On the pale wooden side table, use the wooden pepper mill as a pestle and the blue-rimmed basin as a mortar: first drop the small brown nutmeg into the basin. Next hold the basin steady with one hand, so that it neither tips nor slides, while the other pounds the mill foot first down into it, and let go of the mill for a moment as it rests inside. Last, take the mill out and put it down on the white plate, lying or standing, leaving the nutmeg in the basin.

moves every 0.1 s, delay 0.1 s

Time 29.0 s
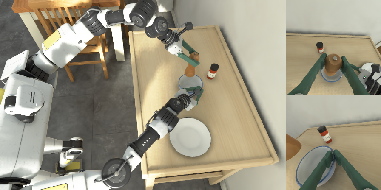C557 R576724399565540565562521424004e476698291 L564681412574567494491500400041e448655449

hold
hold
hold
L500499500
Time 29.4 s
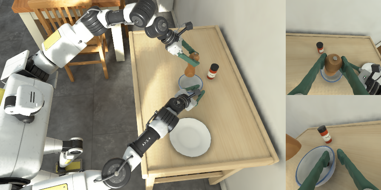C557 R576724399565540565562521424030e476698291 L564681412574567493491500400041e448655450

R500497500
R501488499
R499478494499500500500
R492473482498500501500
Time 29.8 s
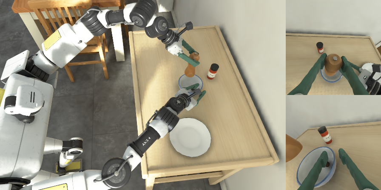C557 R577721399565540565562521424034e476697291 L564681412574567493491500400041e448655449

R485475470497501501500 L499500497
R478484462496501502500 L499501490
R473492459495501502500 L499502485500501500500
R470494455495502503500 L499504475
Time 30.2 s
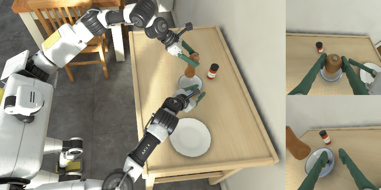C557 R572712390566542562561519423034e480693276 L564681411574567493491500400041e448655449

R467495452494502503500 L498506463500502500500e507498485
R466494449494502503500 L497507454500503500500e509496480
R466494447494502503500 L497506451500503500500
R466494448493502504500 L497507451500503500500
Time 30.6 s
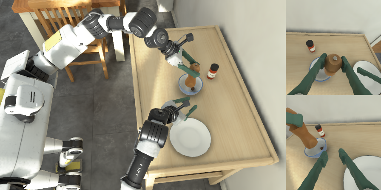C557 R556708367566549556558514419034e481693256 L563684395574567491488500401041e451654443

R466494449493502504500e494481465 L497508451500503500500
R466493449493502503500e490467459 L497508451500504500500
R465493447493502504500e483450455 L496507451500504500500
R465494447493502504500e476445455 L496507451500503500500
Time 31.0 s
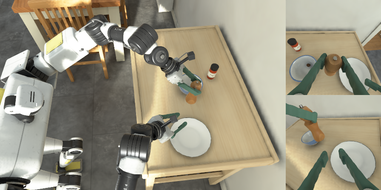C557 R541705344567556549555509417034e478685238 L562687373573567488483500401041e455654431

R465494447493502504500e472449458 L497507451500503500500
R466495450493502504500e472460464 L497508451500503500500
R469495453494502504500e472468469 L497510452500503500500
R476496463495502504500e478479475 L498519460
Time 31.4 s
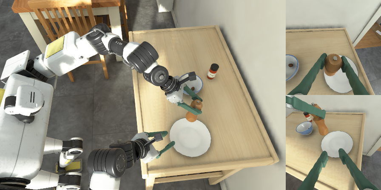C557 R526702322566562542551503414034e467665219 L560691351572567484479500402041e459655417

R483498474e485489484 L498531470500502500500
R491500487498501502500e493495493 L499535483
L500533495499501500500
R500500500499500501500 L500524500
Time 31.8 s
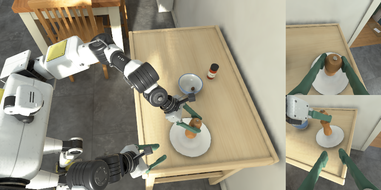C557 R518701310565566538550500413034e460659210 L559701338572567483476501403041e461660409

L499515500
L499507500
R499500500 L500502500
hold
